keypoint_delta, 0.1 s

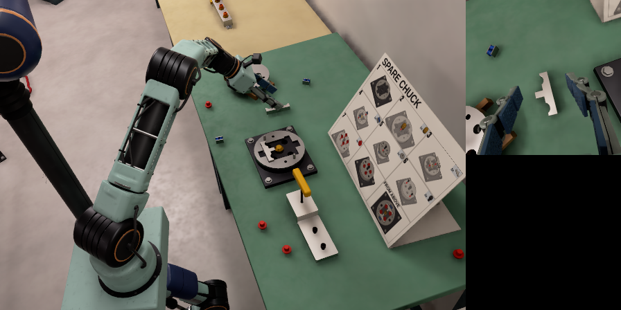R 17 950 1080, 63 77 12, 18 1 -98, 72. Base. Camera 1015, -9 75 66, 99 12 0

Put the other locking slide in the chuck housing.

R502502500501499500501499500
